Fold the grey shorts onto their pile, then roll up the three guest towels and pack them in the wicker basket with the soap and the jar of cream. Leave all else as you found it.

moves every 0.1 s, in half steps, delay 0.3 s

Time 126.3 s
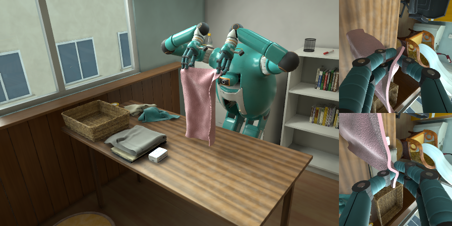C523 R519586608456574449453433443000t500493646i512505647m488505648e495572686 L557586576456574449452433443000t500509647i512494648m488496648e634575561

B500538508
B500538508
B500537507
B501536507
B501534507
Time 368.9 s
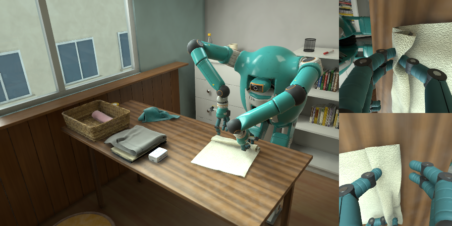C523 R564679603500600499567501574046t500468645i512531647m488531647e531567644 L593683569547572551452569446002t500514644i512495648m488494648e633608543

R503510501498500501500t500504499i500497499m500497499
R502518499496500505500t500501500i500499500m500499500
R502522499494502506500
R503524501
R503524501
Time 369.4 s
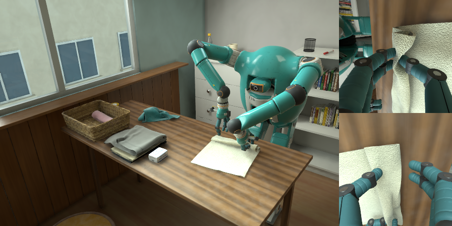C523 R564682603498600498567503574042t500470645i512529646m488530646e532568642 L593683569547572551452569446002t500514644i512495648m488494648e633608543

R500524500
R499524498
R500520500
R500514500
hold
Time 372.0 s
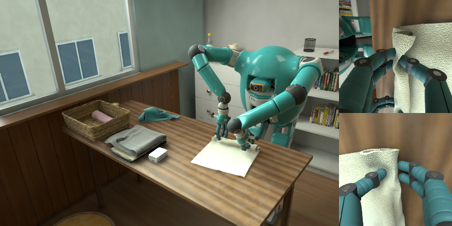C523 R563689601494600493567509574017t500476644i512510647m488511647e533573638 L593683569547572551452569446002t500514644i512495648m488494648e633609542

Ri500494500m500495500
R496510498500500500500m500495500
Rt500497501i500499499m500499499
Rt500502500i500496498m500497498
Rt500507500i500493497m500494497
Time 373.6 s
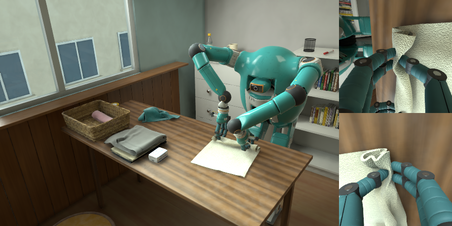C523 R563687601492599491567512574003t500480644i512500646m488500645e533571639 L593683569547572551452569446002t500514644i512495648m488494648e633608542

R519496521503500498500
R520496520
R520496520503500498500
R517496518505502497500
R505492508514502488500e492502510
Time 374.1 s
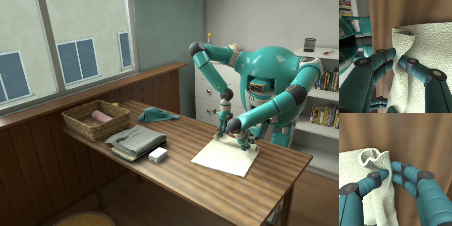C523 R568686607494600494567508574003t500480644i512500646m488500645e533570640 L593682569547572551452569446002t500514644i512495648m488494648e633608542

R493490497523500480500e477518523
R489488490530500476500e473532520
R488488489528500474500e475538516
R490490488527500475500e483540507
R490490488526500478500e490538499
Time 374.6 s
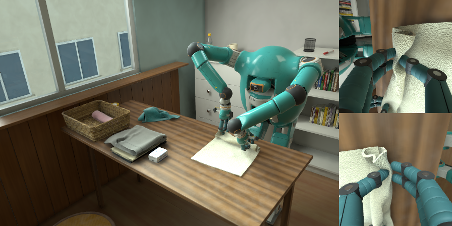C523 R569683608507599509567489573003t500480644i512500646m488500645e529573643 L593682569547572551452569446002t500514644i512495648m488494648e633608543

R491494489526500478500m500494497e495542492
R490492488523500477500e498540489
R488492486525500479500
R487492487525500479500
R486500485526500478500
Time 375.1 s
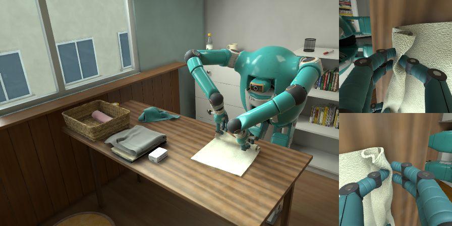C523 R566680605528590532561457567003t500480644i512500646m488500645e527584643 L593683569547572551452570447002t500514644i512495648m488494648e633608542

R482504480526500478500
R480506477526500478500
R480506477525500479500
R483510482e531540470
R486514485500500500500
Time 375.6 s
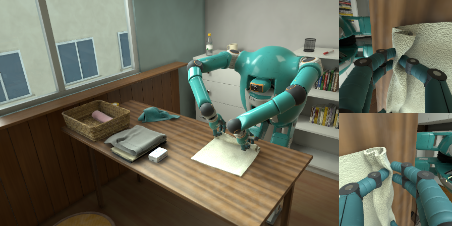C523 R562679601546573551549431554002t500481643i512500646m488500645e531599635 L593683569547572551452569446002t500514644i512495648m488494648e633608543

R485516484493500507500
R486518485493500507500
R492512491
hold
R499500498
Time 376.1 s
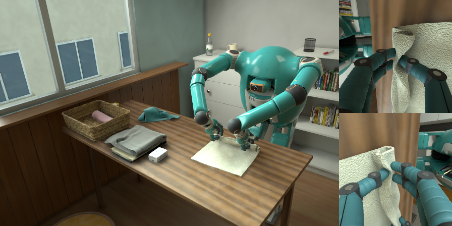C523 R558683596547570553548429552002t500481643i512500646m488500645e536605630 L593683569547572551452569446002t500514644i512495648m488494648e633608542

hold
hold
R497498495488500510500 L501502502488500510500t500491497
R495496492475502521500t500502500i500501499m500503500 L502500503478500521500t500497499i500503497m500502497
R495496492470502524500t500494501i500518501m500519502e473436528 L501496502473500525500t500509501i500486499m500487499
R497502495470500524500t500488502i500527501m500528502 L500500500473500525500t500517501i500477499m500477499
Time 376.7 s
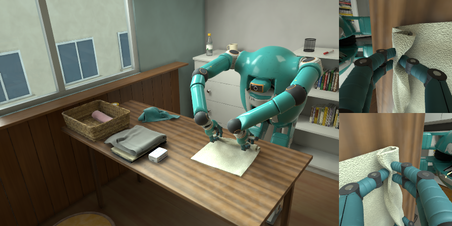C523 R557683595545574550550433555002t500480644i512500646m488500645e535604631 L593683569545575549450566444002t500514644i512495648m488494648e634607541

R497502495470500524500t500487502i500526501m500526501 L498500497473500525500t500518501i500475499m500476500
R498500497470500524500t500492501i500518500 L499500498473500525500i500484499m500484500
R496500498473500525500 L499500498474500522500t500504500m500493500e517456493
R498502497475500524500 L499500498475500521500i500498500
R498504497477500520500e503460508 L497502499477500520500
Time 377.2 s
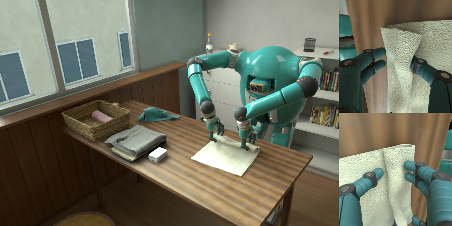C523 R556684593526593528563462568042t500468646i512527647m488528647e529588639 L592683568525593527438537431044t500531646i512471647m488470647e643595536

R498502497480500518500 L499502498480500518500
R498496497483500514500 L498498497484500515500
R499494498486500512500 L498494497487500513500
R496492498488500510500 L499492498489500509500
R498492497489500509500 L496490498491500508500
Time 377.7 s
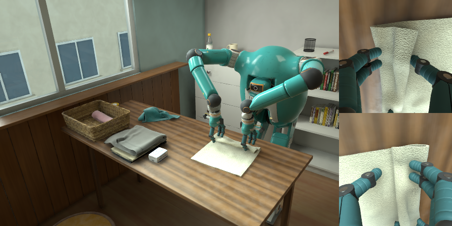C523 R555684592508599508567489573046t500468646i512531647m488531647e529578641 L591684567508599508433511426046t500532646i512469647m488469647e645587535

R498490497493500507500 L496490498493500507500
R500488500496500505500 L498488497495500503500
R503482505e505478504 L501482502497500502500
R508478509 L504478507
R512484514 L509484511
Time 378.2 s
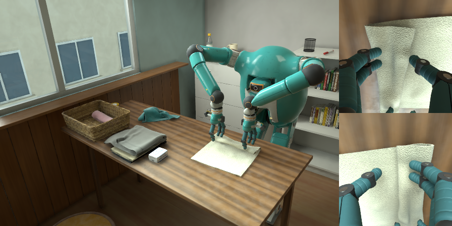C523 R554682592500600500568500574046t500468646i512531647m488531647e530573642 L590681566500600500433501426046t500532646i512469647m488469647e646583536

R513492516 L514492515
R517500518500500500500 L517498518
R518500520 L518500520
R512500514 L512500514
hold
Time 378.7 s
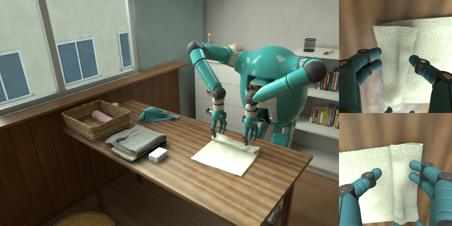C523 R558678595500600500568500574046t500468646i512531647m488531647e531569643 L593678569499600500433499426046t500532646i512469647m488469647e648580535

hold
hold
R507502507498500501500t500502499i500498499m500498499 L502502503498500501500t500498500i500501500m500502500
R515506516495500503500t500506499i500495499m500495499e510486493 L507506507497500502500t500494499i500504499m500505499e495494503
R521510522493500507500t500502500i500499500m500498500e515482490 L509512511493500504500t500498500i500501500m500502500
